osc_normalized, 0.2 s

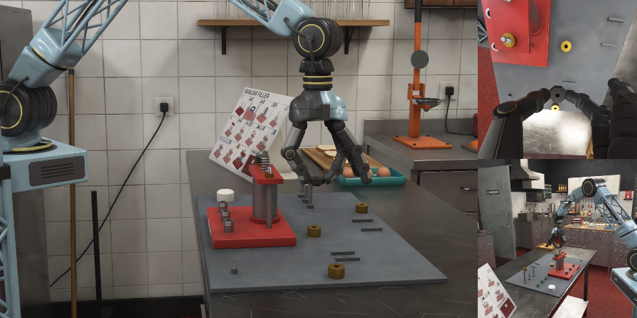R 426 -649 178, 1 -1 -100, 86 -52 1, 25, tips 0 -25 175, 30 100 174, 0 23 177, -30 96 176. Base. Camera -505 -1506 465, 63 75 -20, 77 -64 0

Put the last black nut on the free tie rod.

[-0.044, 0.219, 0.161, -0.002, -0.003, 0.103, 0.87, 0.000, 0.000, 0.000, 0.000, -0.030, 0.011, 0.000, 0.000, 0.000, 0.000, 0.000, 0.000, 0.000, 0.000, 0.000]
